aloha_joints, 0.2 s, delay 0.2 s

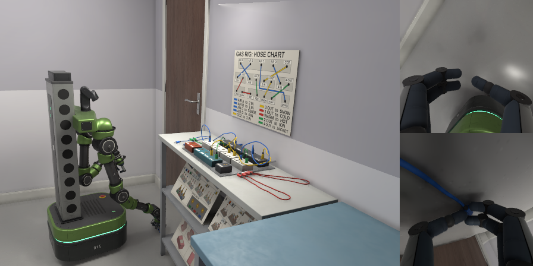R joints -9 8 51 3 -23 -120, 519 -69 6, 11 61 -79, -76 56 33, 0, tips 0 -7 127, 12 12 132, -12 3 127. L joints 26 -14 140 27 -109 100, 358 341 351, 11 33 -94, 48 -84 -24, 16, tips 0 17 130, 12 -16 131, -12 -16 130. Torso joints 37. Base. Camera -456 -2087 1334, 54 81 -24, 84 -55 3
[0.449, -0.246, 2.450, 0.474, -1.910, 1.750, 0.13, 0.000, 0.017, 0.130, 0.012, -0.016, 0.131, -0.012, -0.016, 0.130, -0.152, 0.143, 0.890, 0.049, -0.409, -2.098, 0.00, 0.000, -0.007, 0.127, 0.012, 0.012, 0.132, -0.012, 0.003, 0.127, 0.037, 0.000, 0.000, 0.000]

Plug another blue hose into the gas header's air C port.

[0.449, -0.246, 2.451, 0.474, -1.910, 1.750, 0.13, 0.000, 0.018, 0.130, 0.012, -0.016, 0.131, -0.012, -0.015, 0.131, -0.152, 0.089, 1.042, 0.041, -0.506, -2.090, 0.00, 0.000, -0.006, 0.127, 0.012, 0.003, 0.127, -0.012, 0.004, 0.128, 0.037, 0.000, 0.000, 0.000]
